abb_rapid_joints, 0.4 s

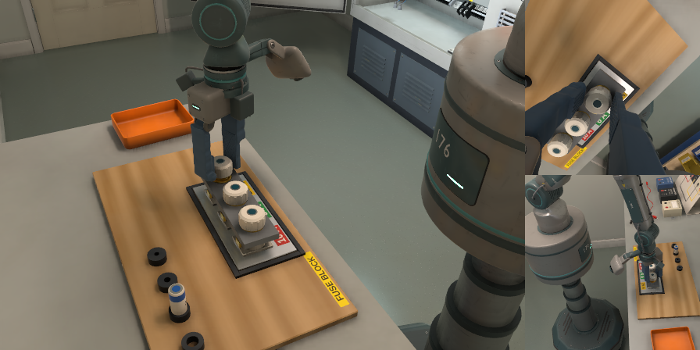R joints 15 48 115 1 17 -141, 491 -121 79, 0 0 -100, -81 -59 0, 43. Torso joints 327. Camera 569 567 566, -15 -79 -60, -98 19 0
MoveAbsJ [14.8,47.9,115.2,0.6,17.1,-141.4], vmax, fine, tool0;
g_MoveTo 43.0;
Set_torso [327.3];

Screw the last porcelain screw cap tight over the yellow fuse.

MoveAbsJ [13.9,47.7,115.5,-0.7,16.6,-125.9], vmax, fine, tool0;
g_MoveTo 26.0;
